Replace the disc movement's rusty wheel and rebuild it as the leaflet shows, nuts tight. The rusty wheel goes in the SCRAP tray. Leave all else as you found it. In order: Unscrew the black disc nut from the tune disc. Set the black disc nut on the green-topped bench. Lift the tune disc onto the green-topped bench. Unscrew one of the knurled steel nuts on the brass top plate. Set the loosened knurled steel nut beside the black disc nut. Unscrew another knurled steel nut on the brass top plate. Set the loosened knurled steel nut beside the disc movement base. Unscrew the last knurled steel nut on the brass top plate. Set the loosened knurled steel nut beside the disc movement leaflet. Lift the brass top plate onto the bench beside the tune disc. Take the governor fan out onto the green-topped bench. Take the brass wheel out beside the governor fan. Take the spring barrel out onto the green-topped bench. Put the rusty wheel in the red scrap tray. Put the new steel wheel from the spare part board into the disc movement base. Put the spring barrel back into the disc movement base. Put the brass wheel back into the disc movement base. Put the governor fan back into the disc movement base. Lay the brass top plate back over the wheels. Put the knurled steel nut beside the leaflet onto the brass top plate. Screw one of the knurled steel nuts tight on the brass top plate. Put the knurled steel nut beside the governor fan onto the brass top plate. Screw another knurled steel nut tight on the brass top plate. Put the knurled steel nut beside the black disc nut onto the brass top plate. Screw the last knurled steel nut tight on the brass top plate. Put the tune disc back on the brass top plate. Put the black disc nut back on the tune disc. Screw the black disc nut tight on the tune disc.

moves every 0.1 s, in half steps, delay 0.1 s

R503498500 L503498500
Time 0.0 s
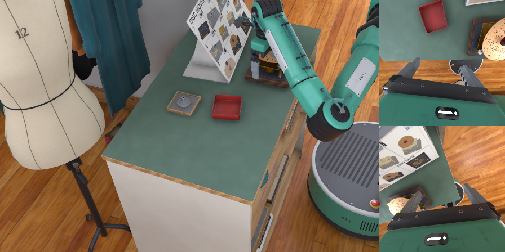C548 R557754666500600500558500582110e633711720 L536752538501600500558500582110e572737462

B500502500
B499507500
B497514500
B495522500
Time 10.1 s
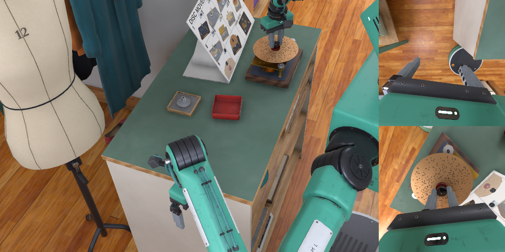C548 R553777599500600500415500447025e645714616 L478752406501600500557500582110e515737331

R504498499497390500500
R506498500499390499500
R506498500499392499500
R506498500497390500500e500500500
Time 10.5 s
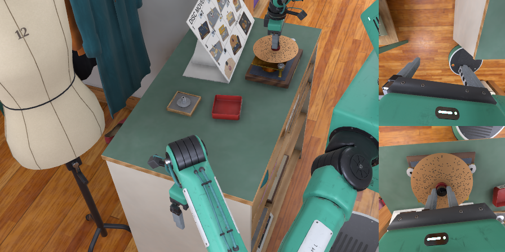C548 R553777599500600501482501402025e645716616 L478752406501600500557500582110e515737331

R507498501497390500500
R507498501499392499500
R507498501499392499500
R506498503499390499500e496506501
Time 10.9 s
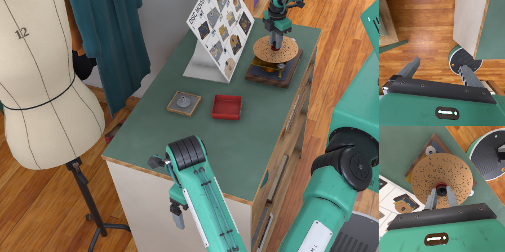C548 R553777599499600500561501420025e645717616 L477752406501600500557500582110e515737331

R506498503499390499500
R506498503499392499500e494500500
R506498503499390499500
R504498504499390499500
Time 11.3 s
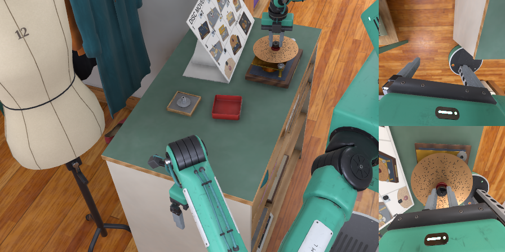C548 R553777599499600500600501492025e645718617 L478752406501600500557500582110e515737331

R504498504499392499500e494500500
R504498504500392500500
R503498503500392500500
R503498503500390500500
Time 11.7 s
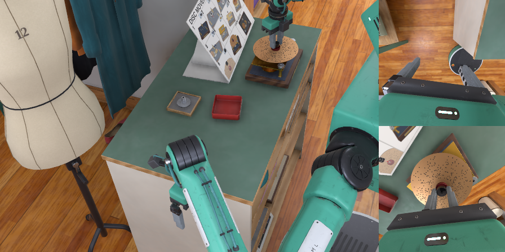C548 R553777599500600500573500568025e645719617 L478752406501600500557500582110e515737331

R503498503500398500510e499504501
R503498503500438500509
hold
R501498499499498501500
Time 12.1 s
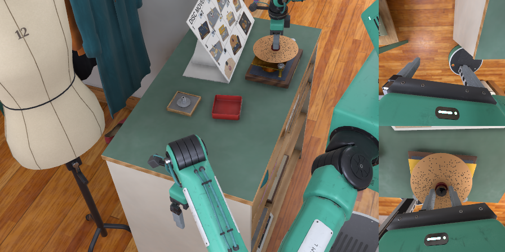C548 R554777599500600500513500599034e645720617 L478752406501600500557500582110e515737331

R501498499499508501500
R503498500500546500500
R503498500501586499500e493492499
R501500499501604499500
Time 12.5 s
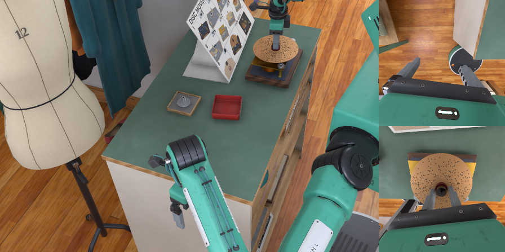C548 R553777599500600500527500596034e645720617 L478752406501600500557500582110e515737331

R501498499501608501500
R503498500501610501500e499492499
R503498500500610500500
R503498500500610500500
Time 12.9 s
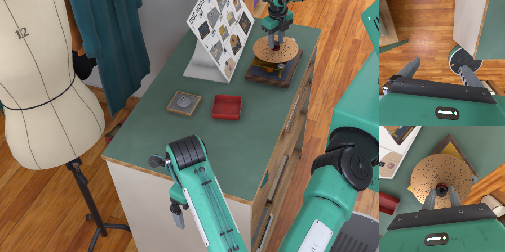C548 R553777599500600500588500547034e645718617 L478752406501600500557500582110e515737331

R503500500500608500500
R503500500500610500500e496492499
R501498499500610500500
R501498499501608499500
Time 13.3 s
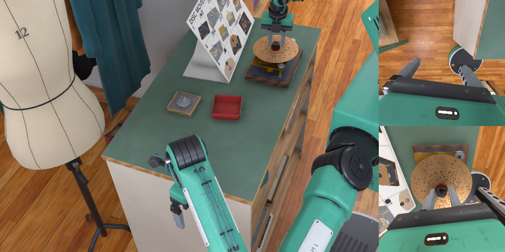C548 R554777599500600500594500465034e645717617 L478752406501600500557500582110e515737331

R503498500501608499500
R503498500501608501500e499492499
R501498499501608501500
R501498499500610500500
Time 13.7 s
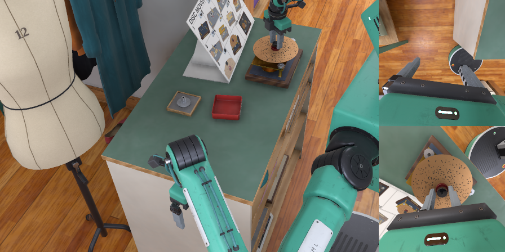C548 R553777599500600500537500407034e645716616 L478752406501600500557500582110e515737331

R503500500500610500500e496494499
R503500500501610499500
R501498499501610499500
R501498499500608500500e496492499
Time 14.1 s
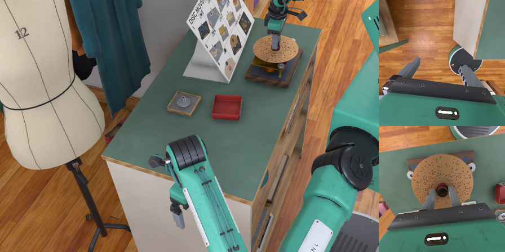C548 R553777599500600500456500410034e645715616 L478752406501600500557500582110e515737331

R503498500500610500500
R503498500503610500500
R503498500501610499500e496492499
R503498500500608500500
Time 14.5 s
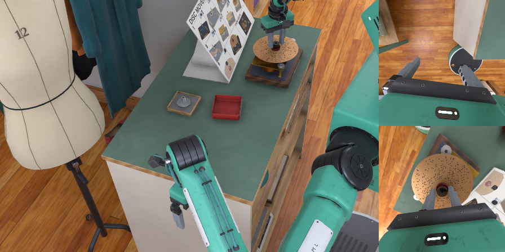C548 R553777599500600500404500472034e645714616 L478752406501600500557500582110e515737331

R503498500500608500500
R503500500500608500500e494488497
R501500499501600499500
R501498499501562499500
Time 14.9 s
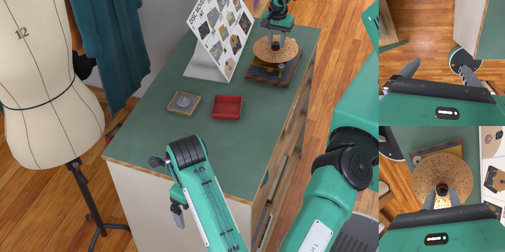C548 R554777599500600500415500552034e645712616 L478752406501600500557500582110e515737331

R503498500500522500500
hold
R503498500500500500466
hold
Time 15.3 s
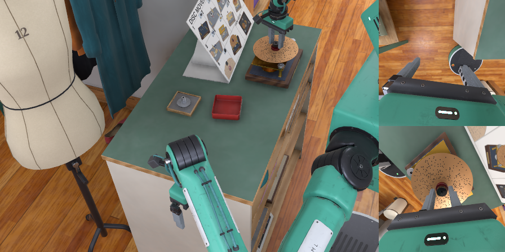C548 R553777599500600500433500574034e645711615 L478752406501600500557500582110e515737331

hold
hold
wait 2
R501498499499454501500
R501498499499408501500
